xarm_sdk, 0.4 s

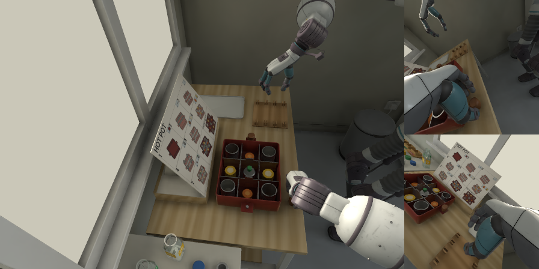R 554 -97 214, 0 1 -100, 96 27 0, 44, tips 21 26 153, 33 90 154, 9 90 154. L 472 327 53, 0 0 -100, -16 99 0, 43, tips 21 -26 153, 34 -90 155, 9 -90 154. Base. Camera 654 819 928, 18 -64 -74, -98 -18 -9
right.set_servo_cartesian([554.3, -96.8, 214.2, -180.0, -0.5, 105.5])
right.set_gripper_position(313)
right.move_thumb(21.2, 26.0, 153.1)
right.move_index(33.3, 90.1, 154.5)
right.move_middle(8.6, 90.4, 154.4)
left.set_servo_cartesian([471.9, 327.1, 52.6, 179.9, -0.2, -170.6])
left.set_gripper_position(309)
left.move_thumb(21.3, -26.2, 153.3)
left.move_index(33.6, -89.8, 154.5)
left.move_middle(9.1, -90.1, 154.3)
base.move(0.0, 0.0, 0.0)

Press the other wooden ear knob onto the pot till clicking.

right.set_servo_cartesian([554.7, -96.5, 214.2, -180.0, -0.5, 105.5])
right.set_gripper_position(314)
right.move_thumb(21.4, 26.1, 153.1)
right.move_index(33.2, 90.2, 154.5)
right.move_middle(8.6, 90.5, 154.4)
left.set_servo_cartesian([472.9, 327.9, 35.6, 179.9, -0.1, -170.6])
left.set_gripper_position(199)
left.move_thumb(21.4, -33.9, 153.3)
left.move_index(33.6, -81.1, 154.6)
left.move_middle(9.1, -81.4, 154.4)
base.move(-0.1, 0.1, 0.0)
